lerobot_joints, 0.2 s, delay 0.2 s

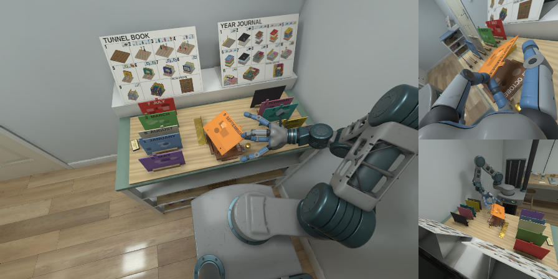R joints 104 -61 40 133 -71 20 72, 359 -63 150, 38 86 -34, 16 -43 -89, 0, tips 0 -8 156, 98 0 156, 0 8 157, -97 0 156. Torso joints 581. Base. Head -10 58. Camera 8 151 738, 52 -9 -85, -17 -99 0
{"j1.pos": 103.9, "j2.pos": -61.0, "j3.pos": 40.0, "j4.pos": 133.1, "j5.pos": -71.1, "j6.pos": 20.0, "j7.pos": 71.8, "grip.pos": 0, "thumb_x.pos": 0.0, "thumb_y.pos": -7.6, "thumb_z.pos": 156.0, "index_x.pos": 97.6, "index_y.pos": 0.0, "index_z.pos": 155.9, "middle_x.pos": 0.0, "middle_y.pos": 7.6, "middle_z.pos": 156.6, "ring_x.pos": -97.3, "ring_y.pos": 0.0, "ring_z.pos": 155.6, "t1.pos": 580.8, "forward.pos": 0.0, "left.pos": 0.0, "turn_left.pos": 0.0, "pan.pos": -9.9, "tilt.pos": 58.1}

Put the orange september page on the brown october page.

{"j1.pos": 107.1, "j2.pos": -57.6, "j3.pos": 57.8, "j4.pos": 134.8, "j5.pos": -75.6, "j6.pos": 15.0, "j7.pos": 65.6, "grip.pos": 0, "thumb_x.pos": 0.0, "thumb_y.pos": 13.7, "thumb_z.pos": 141.1, "index_x.pos": 98.1, "index_y.pos": 0.0, "index_z.pos": 155.4, "middle_x.pos": 0.0, "middle_y.pos": -25.4, "middle_z.pos": 130.3, "ring_x.pos": -97.4, "ring_y.pos": 0.0, "ring_z.pos": 155.5, "t1.pos": 580.9, "forward.pos": -0.1, "left.pos": 0.0, "turn_left.pos": 0.0, "pan.pos": -9.9, "tilt.pos": 58.1}
